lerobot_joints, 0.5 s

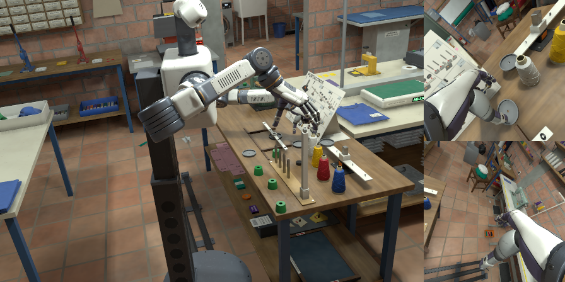R joints 65 110 -39 135 -91 79 -132, 359 -420 475, 0 0 -100, 96 -29 0, 96, tips 15 -12 123, 21 106 124, 4 106 125, -13 107 122, -28 104 102. L joints 16 40 -22 92 36 -56 13, 575 314 90, 1 -2 -100, -99 14 -1, 84, tips 15 3 124, 24 -96 126, 7 -97 125, -10 -40 65, -21 -39 59. Torso joints 829. Base. Camera 109 -1504 976, 0 90 -44, 99 -4 -10
{"right_j1.pos": 65.4, "right_j2.pos": 109.9, "right_j3.pos": -38.6, "right_j4.pos": 134.6, "right_j5.pos": -91.4, "right_j6.pos": 78.5, "right_j7.pos": -132.1, "right_grip.pos": 100, "right_thumb_x.pos": 15.0, "right_thumb_y.pos": -12.0, "right_thumb_z.pos": 123.1, "right_index_x.pos": 21.1, "right_index_y.pos": 105.7, "right_index_z.pos": 124.2, "right_middle_x.pos": 4.0, "right_middle_y.pos": 106.3, "right_middle_z.pos": 125.3, "right_ring_x.pos": -12.5, "right_ring_y.pos": 106.7, "right_ring_z.pos": 121.6, "right_little_x.pos": -28.1, "right_little_y.pos": 104.4, "right_little_z.pos": 102.2, "left_j1.pos": 16.5, "left_j2.pos": 39.6, "left_j3.pos": -22.3, "left_j4.pos": 92.3, "left_j5.pos": 35.5, "left_j6.pos": -56.3, "left_j7.pos": 12.7, "left_grip.pos": 88, "left_thumb_x.pos": 15.0, "left_thumb_y.pos": 2.9, "left_thumb_z.pos": 124.5, "left_index_x.pos": 23.9, "left_index_y.pos": -96.2, "left_index_z.pos": 125.7, "left_middle_x.pos": 6.6, "left_middle_y.pos": -96.7, "left_middle_z.pos": 125.4, "left_ring_x.pos": -9.9, "left_ring_y.pos": -40.3, "left_ring_z.pos": 64.9, "left_little_x.pos": -21.1, "left_little_y.pos": -39.1, "left_little_z.pos": 58.6, "t1.pos": 829.5, "forward.pos": 0.0, "left.pos": 0.0, "turn_left.pos": 0.0}

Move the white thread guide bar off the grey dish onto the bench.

{"right_j1.pos": 65.4, "right_j2.pos": 109.9, "right_j3.pos": -38.6, "right_j4.pos": 134.6, "right_j5.pos": -91.5, "right_j6.pos": 78.6, "right_j7.pos": -132.1, "right_grip.pos": 100, "right_thumb_x.pos": 14.9, "right_thumb_y.pos": -12.0, "right_thumb_z.pos": 123.1, "right_index_x.pos": 21.1, "right_index_y.pos": 105.6, "right_index_z.pos": 124.2, "right_middle_x.pos": 3.9, "right_middle_y.pos": 106.3, "right_middle_z.pos": 125.3, "right_ring_x.pos": -12.6, "right_ring_y.pos": 106.7, "right_ring_z.pos": 121.6, "right_little_x.pos": -28.2, "right_little_y.pos": 104.3, "right_little_z.pos": 102.2, "left_j1.pos": -4.6, "left_j2.pos": 50.2, "left_j3.pos": -9.2, "left_j4.pos": 103.9, "left_j5.pos": 33.0, "left_j6.pos": -53.3, "left_j7.pos": 25.1, "left_grip.pos": 88, "left_thumb_x.pos": 15.2, "left_thumb_y.pos": 3.6, "left_thumb_z.pos": 124.4, "left_index_x.pos": 23.9, "left_index_y.pos": -96.8, "left_index_z.pos": 125.6, "left_middle_x.pos": 6.6, "left_middle_y.pos": -96.8, "left_middle_z.pos": 125.4, "left_ring_x.pos": -9.9, "left_ring_y.pos": -40.6, "left_ring_z.pos": 65.7, "left_little_x.pos": -20.8, "left_little_y.pos": -39.1, "left_little_z.pos": 58.7, "t1.pos": 829.5, "forward.pos": 0.0, "left.pos": 0.0, "turn_left.pos": 0.0}
